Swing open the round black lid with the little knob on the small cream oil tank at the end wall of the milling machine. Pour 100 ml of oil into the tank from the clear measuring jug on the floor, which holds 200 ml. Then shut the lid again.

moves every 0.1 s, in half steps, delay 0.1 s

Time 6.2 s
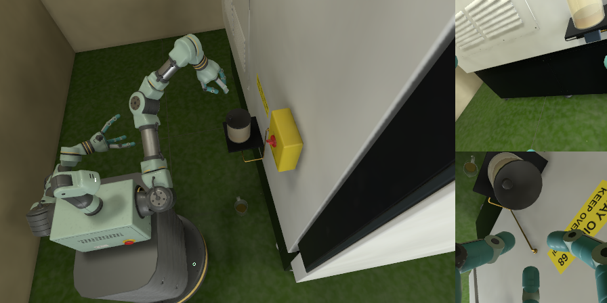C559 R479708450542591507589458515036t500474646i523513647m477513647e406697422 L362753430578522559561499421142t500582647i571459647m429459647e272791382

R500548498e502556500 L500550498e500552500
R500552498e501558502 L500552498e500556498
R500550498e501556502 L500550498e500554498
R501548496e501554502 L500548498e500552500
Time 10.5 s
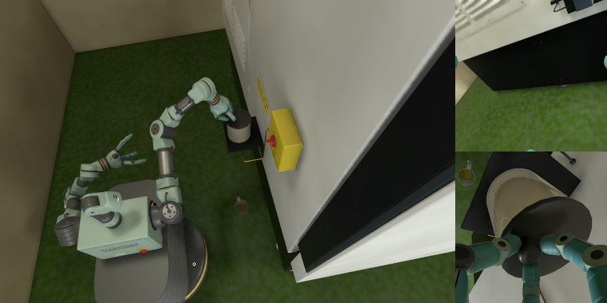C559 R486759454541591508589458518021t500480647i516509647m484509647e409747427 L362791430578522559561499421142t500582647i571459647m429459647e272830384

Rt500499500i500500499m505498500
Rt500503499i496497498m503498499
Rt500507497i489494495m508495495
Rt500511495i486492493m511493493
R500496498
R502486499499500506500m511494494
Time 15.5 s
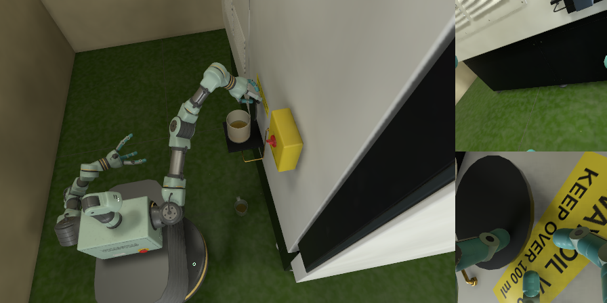C559 R516732460569571514569429514049t500468647i528516647m472516647e433739423 L362791430578522559561499421142t500582647i571459647m429459647e272830384

R417500466496496499500t500475500i522513500m478513500
R412522436488490499500t500473500i524514500m476514500
R420548403478484497500t500473499i525514499m475514499e376540510
R443576376468476497500t500478500i519511500m481510500e380544505
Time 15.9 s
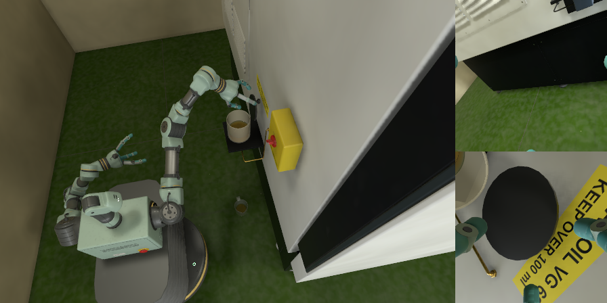C559 R504733455569571514568429517100t500441647i550529648m450529647e420742426 L362791430578522559561499421142t500582647i571459647m429459647e271830384

R462592362462470497500i513508499m486508499
R478604355459468499500t500494500
R485610355457466498500t500498500
R488612358453462499500t500499499i501500500
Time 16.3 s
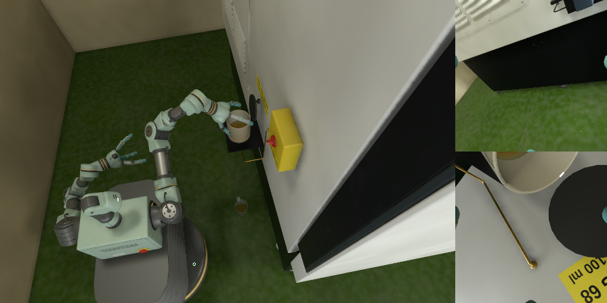C559 R496747433569571512562433541142t500419647i570541647m429541646e401749426 L362791430578522559561499420142t500582647i571459647m429459647e272830383

R489614362451460499500e455512490
R495614370447456498500
R503614380447452500500
R516608397445448499500
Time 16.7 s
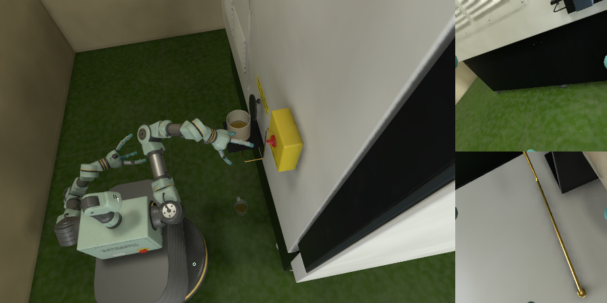C559 R494767410567573509548448571142t500418646i571541647m429541646e393751424 L362791430578522559561499420142t500582647i571459647m429459647e272830383

R528600416444446501500
R542596436444444501500
R551594450444444501500
R559598460446444502500e588528527
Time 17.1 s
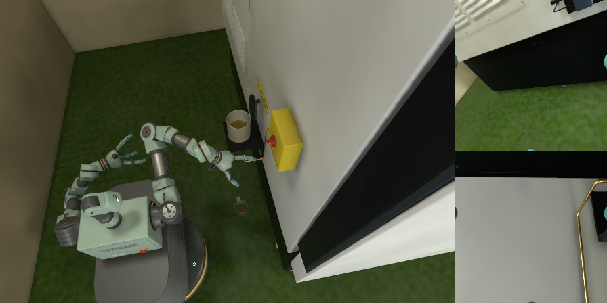C559 R497785395565576506521475595142t500418646i571541647m429541646e399750426 L362791430578522559561499420142t500582647i571459647m429459647e272830383

R563604467446442502500e596544527
R563614469448442502500
R557624466450440503500
R547632464450440503500
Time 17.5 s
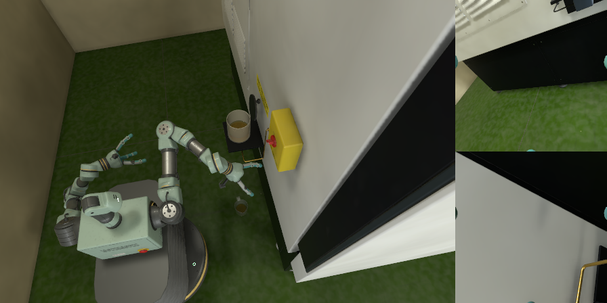C559 R508803389563578503488506599142t500418646i571541647m429541646e416756430 L362791430578522559561499420142t500582647i571459647m429459647e271830384

R536636461452438503500
R522636460452438503500e563636502
R508636459454438504500
R495630462454436504500
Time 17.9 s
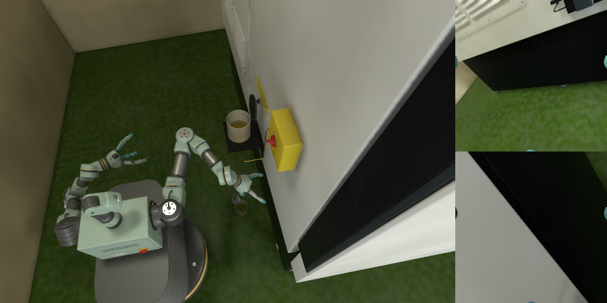C559 R515827383560580502454533583142t500418646i571541647m429541646e432776432 L362791430578522559561499421142t500582647i571459647m429459647e271830384

R481624465456436504500
R472614471456436504500e479642468
R463606475458436505500
R455596483458434505500
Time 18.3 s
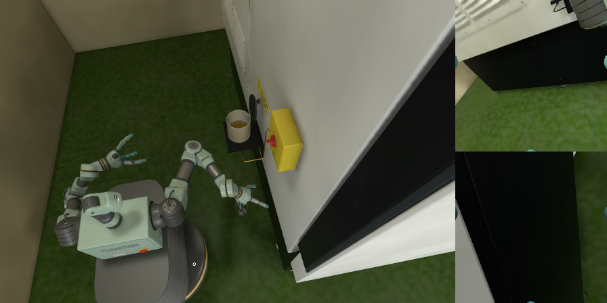C559 R513849377558582502428549549142t500418646i571541647m429541646e434802429 L362791430578522559561499421142t500582647i571459647m429459647e271830384

R447588488458434505500
R444580495460432505500e413604449
R442576501462432505500e408590446
R444574510462432504500e405578441
